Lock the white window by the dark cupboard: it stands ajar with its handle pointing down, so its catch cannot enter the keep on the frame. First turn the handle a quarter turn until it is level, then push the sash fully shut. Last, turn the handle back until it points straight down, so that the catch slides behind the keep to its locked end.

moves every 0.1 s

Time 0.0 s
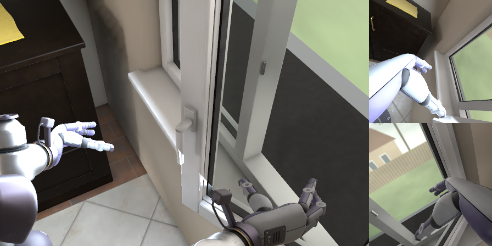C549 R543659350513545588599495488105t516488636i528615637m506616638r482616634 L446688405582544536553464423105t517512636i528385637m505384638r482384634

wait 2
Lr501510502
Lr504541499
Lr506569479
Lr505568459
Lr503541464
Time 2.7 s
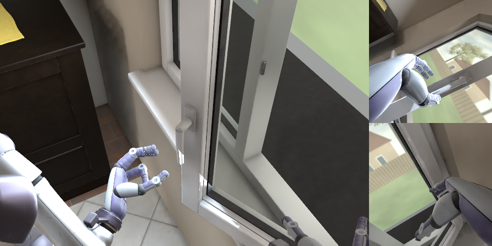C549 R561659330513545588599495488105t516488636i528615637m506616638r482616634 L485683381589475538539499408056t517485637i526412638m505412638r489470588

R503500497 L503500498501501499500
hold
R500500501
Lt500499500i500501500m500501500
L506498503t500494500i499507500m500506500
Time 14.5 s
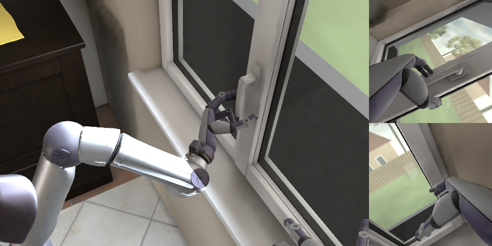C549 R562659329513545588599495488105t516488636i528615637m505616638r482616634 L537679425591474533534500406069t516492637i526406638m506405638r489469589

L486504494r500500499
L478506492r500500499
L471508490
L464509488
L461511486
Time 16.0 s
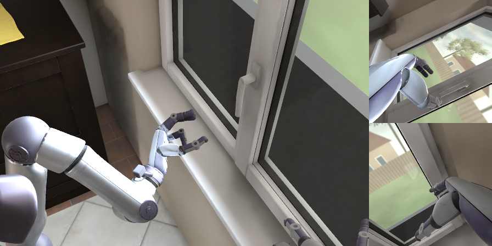C549 R562659329513545588599495488105t516488636i528615637m506616638r482616634 L507688413591474533534500406069t516492637i526406638m506405638r489469588

hold
hold
hold
hold
hold
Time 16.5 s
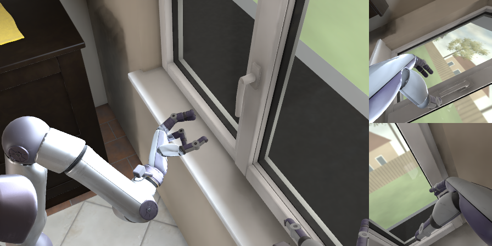C549 R562659329513545588599495488105t516488636i528615637m505616638r482616634 L507688413591474533534500406069t516492637i526406638m505405638r489469588

done
